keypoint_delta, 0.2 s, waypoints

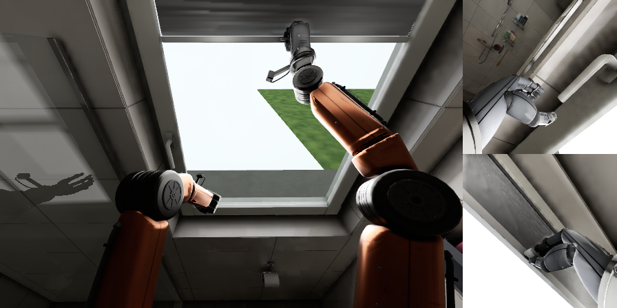R 176 -53 608, -4 -4 100, 2 -100 -4, 1, tips 12 30 104, 18 43 105, 3 44 103, -10 44 102. L -251 447 533, -38 -1 92, 92 -1 38, 44, tips 12 -11 104, 18 -67 105, 3 -67 105, -10 -68 102. Camera 1932, 0 53 85, 100 0 0

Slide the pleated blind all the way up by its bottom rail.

R501490500500495499500504500t506536479i498478487m501494496r501495498 L498503505503499502495499498t500500500i500499500m500500500r500500500
